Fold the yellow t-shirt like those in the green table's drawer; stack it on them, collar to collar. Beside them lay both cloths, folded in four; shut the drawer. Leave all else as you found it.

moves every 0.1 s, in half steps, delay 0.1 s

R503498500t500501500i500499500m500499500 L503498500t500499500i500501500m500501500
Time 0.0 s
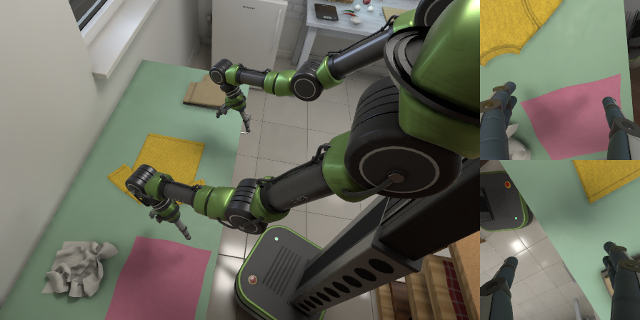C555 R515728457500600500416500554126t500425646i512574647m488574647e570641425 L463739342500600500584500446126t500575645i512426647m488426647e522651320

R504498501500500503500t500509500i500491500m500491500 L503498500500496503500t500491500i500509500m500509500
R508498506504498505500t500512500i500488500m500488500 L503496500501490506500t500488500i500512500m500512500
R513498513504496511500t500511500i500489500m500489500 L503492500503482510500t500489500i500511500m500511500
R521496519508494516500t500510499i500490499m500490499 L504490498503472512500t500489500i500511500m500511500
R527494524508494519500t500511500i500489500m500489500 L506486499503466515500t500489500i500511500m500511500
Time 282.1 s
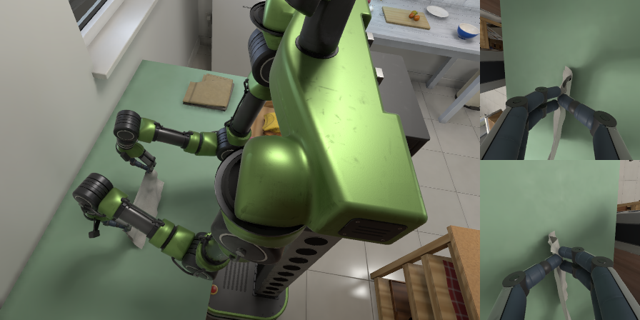C555 R433734395541591492589458481000t500493642i512506644m488506644e509700403 L425734338542591497409542507000t500506642i512493645m488492645e494700306

R454534507500500497500 L454534507500500497500
R454536507 L455536506
R455538509500500497500 L455538506500500497500
R457540507 L456540504
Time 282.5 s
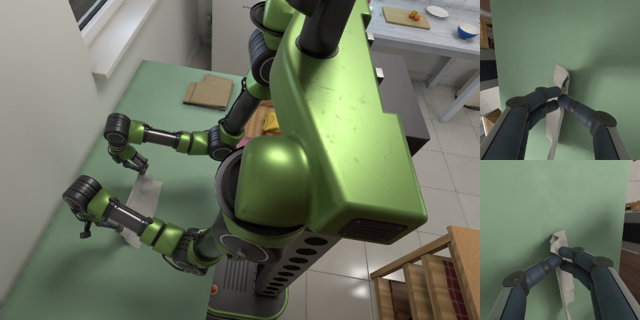C555 R425740397542590491588457481000t500493642i512506644m488506644e502698403 L417740339543590497410543507000t500506642i512493645m488492645e488697308

R460542507500500497500 L458542506500500497500
R464544505500500497500 L461544505500500497500
R465546506498500496500 L465546506500500497500
R466548504 L466546504500500497500
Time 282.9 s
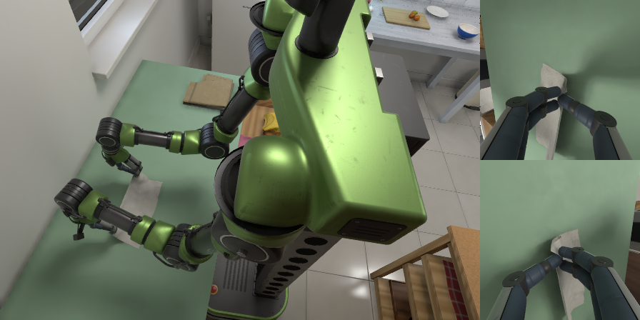C555 R419747398545589491587454481000t500493642i512506644m488506644e496696403 L410747340545589496411546507000t500506642i512493645m488492645e482695310

R468548506498500496500 L469548504500500497500
R471544505 L469544504
R474538505 L473540502
R479532504 L479532501
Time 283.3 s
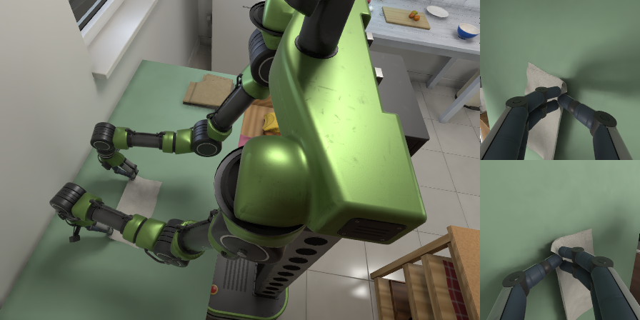C555 R414755398547588490586452482000t500493642i512506644m488506644e490693404 L405755341547588496412547507000t500506642i512493644m488492645e476692312

R485522503 L486522502m500509497
R492514501 L492512501
L497504500
Li500508497
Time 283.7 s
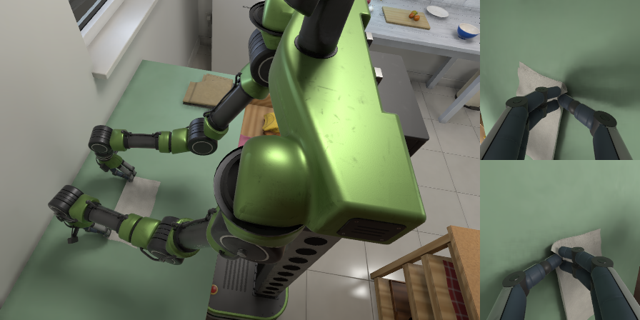C555 R412758399547588490586452481000t500493642i512506644m488506644e487692404 L403758341547588496412547507000t500506642i512493644m488493645e474690312

hold
hold
R492498501503500512500t500507497i500494498m500495498 L493498500501500511500t500492497i500506498m500507497
R483496502506500522500t500500501i500501500m500501500 L484498501501500521500t500499500i500501500m500501499
R480496503507500530500t500492503i500508502m500508502 L482498501502500530500t500508502i500493501m500493501
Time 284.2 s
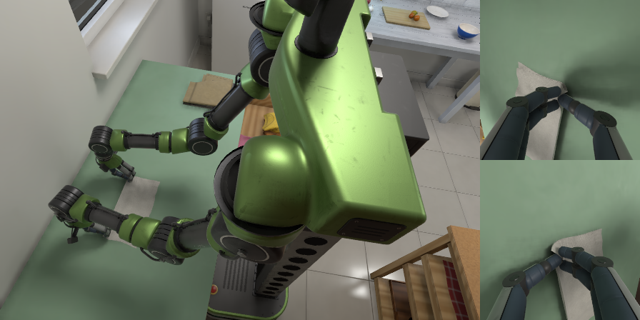C555 R410758399542590491588457481000t500493642i512506645m488506644e489692403 L402758341543590497410543507000t500506643i512493645m488493645e475691312

R483496502507500533500t500490503i500509502m500510502 L484498501503500535500t500510503i500492502m500493502
R486498502508500536500t500486503i500513502m500513502 L487496500503500535500t500515502i500487501m500488501
R486498502506500535500t500493501i500506501m500506501 L487498500503500535500t500507502i500494501m500494501
R486496502507500530500t500492500i500508500m500508500 L486496502502500530500t500508500i500492500m500492500
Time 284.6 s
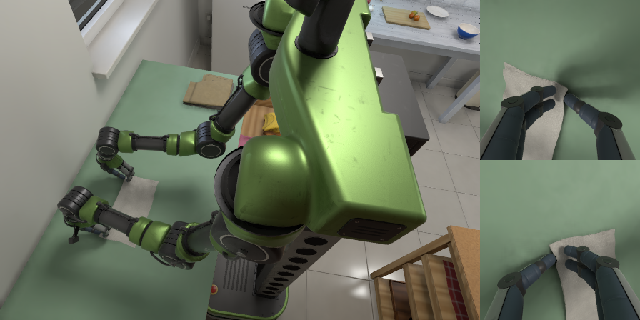C555 R407758399525597495595475479019t500481645i512518647m488517646e496696403 L399758341525597498404525507019t500519645i512483646m488483647e482695310

R483496502505500524500t500496500i500504500m500504500 L483498502503500525500t500503500i500496500m500496500
R483498502503500515500t500494500i500507500m500507500 L483498502502500517500t500506500i500493500m500493500
R480500503 L482500501
R483500502 L483500502t500504500
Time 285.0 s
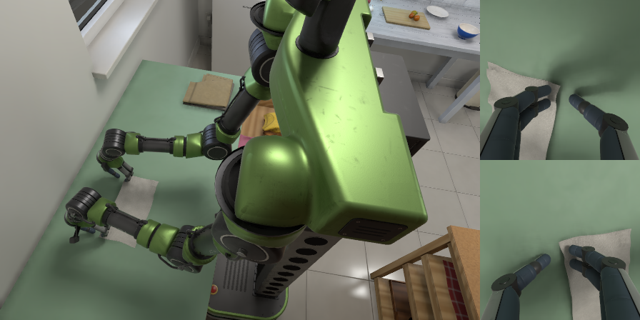C555 R404758400514599497597485479031t500475645i512524647m488523646e499697403 L396758342514599499401514508031t500524646i512477646m488477647e486696309

R486498502500500503500 L486496502
R492486501502500504500t500499500 L492486501499500504500
R497472500502500507500 L496472499500500507500
R500462500503500510500 L500462500500500510500
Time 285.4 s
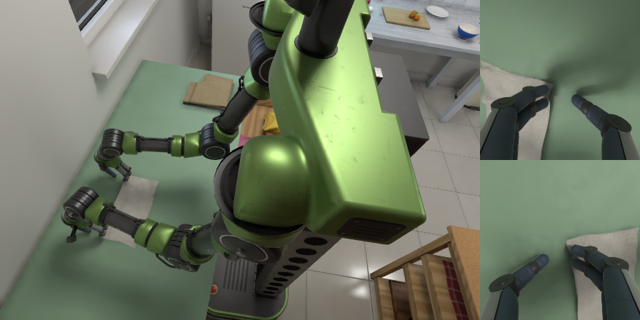C555 R401756400513599498597487479034t500474645i512525647m488525646e498697403 L393756342513599499401513508034t500526645i512475647m488475647e485696309

R500456500501500511500 L500458500500500510500
R500456500501500511500 L502458501500500510500
R500460500501500508500 L500460500501500508500
R500472500501500506500 L500470500
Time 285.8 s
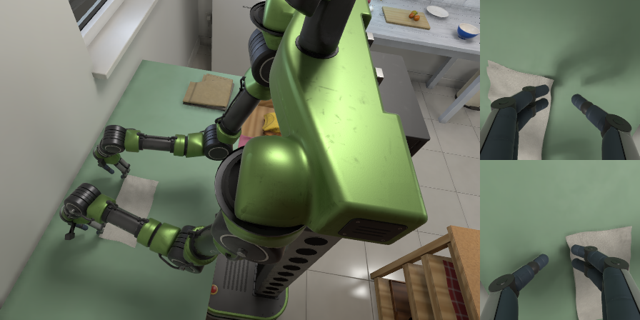C555 R401750400507600499598493479034t500474645i512525647m488525646e501698403 L393750342507600499401507508034t500526645i512475647m488475647e487697308

L500482500502500504500
hold
R503496500
L501498498
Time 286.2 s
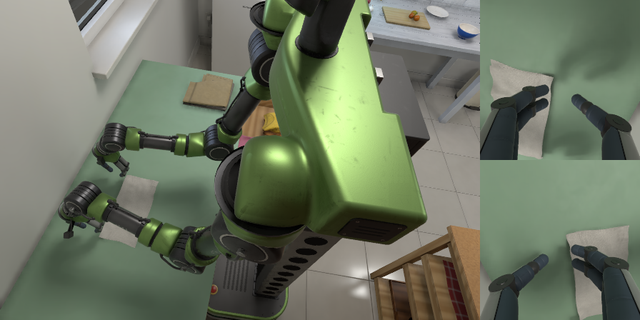C555 R401748400505600499598494479034t500474645i512525647m488525646e501698403 L393748342505600500400505508034t500526645i512475647m488475647e488697308

hold
R502498497502504501500t500492500i500508500m500509500 L502496494499498502500t500508500i500492500m500491500
R505498494502508501500t500483500i500517500m500517500 L504494488499496502500t500513500i500487500m500487500
R507500488502516501500t500476500i500524500m500524500 L507490478499492502500
R511500483502524501500t500473500i500527500m500527500 L510486465499488502500
R513500477502532501500t500481500 L511482456500484503500
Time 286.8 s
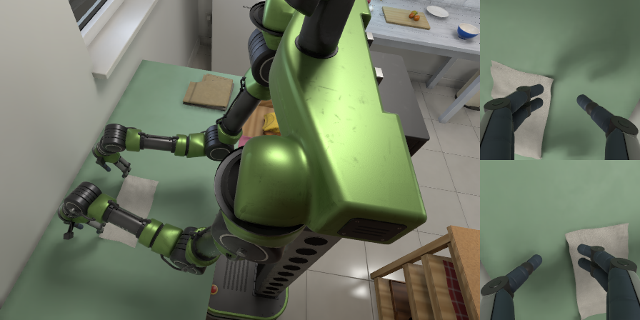C555 R401748399505600499596495474070t500456646i512543647m488543647e502698402 L393747340505600500400505505057t500538645i512464647m488464647e489698307

R515498474502536501500 L512480451500482503500
R516498472500536503500 L513478450500482503500
R516498472500536503500 L513478450499482502500
R516500472502536501500 L513478450499482502500
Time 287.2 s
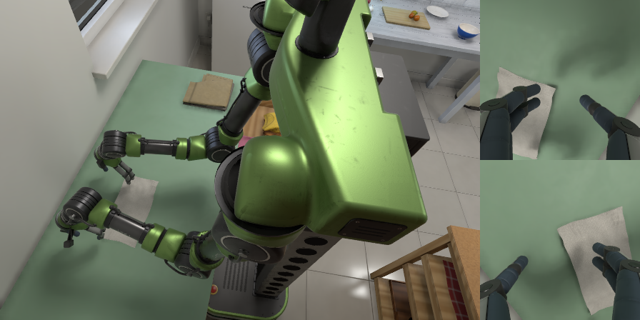C555 R404748395504600499590496456099t500441646i512558647m488558647e503698401 L395744332503600500400503495060t500539645i512462646m488463647e492699305

R516500472502536501500 L512480449499482502500
R516500472502536501500 L512480449500482503500
R516500472502536501500 L512478449499482504500
R516500472502536501500 L512480451499482504500
